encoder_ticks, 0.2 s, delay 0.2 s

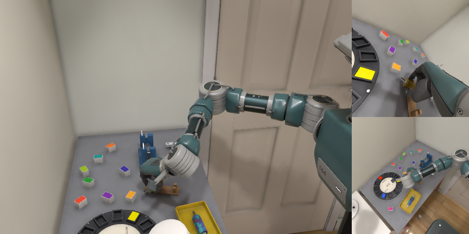R joints 89 34 -97 100 47 -106 109, 587 -167 902, 1 -19 -98, 66 -73 15, 8, tips 15 31 124, 16 64 125, 7 43 66, -10 40 59, -21 40 53. Torso joints 635. Base. Camera 618 596 1610, -12 -85 -50, -99 14 1
3056,2440,940,3183,2588,845,3284,8,15,31,124,16,64,125,7,43,66,-10,40,59,-21,40,53,635,0,0,2048

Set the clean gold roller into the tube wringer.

3063,2440,946,3185,2593,837,3278,0,19,62,111,21,34,111,7,44,63,-10,42,56,-21,41,51,635,0,0,2048
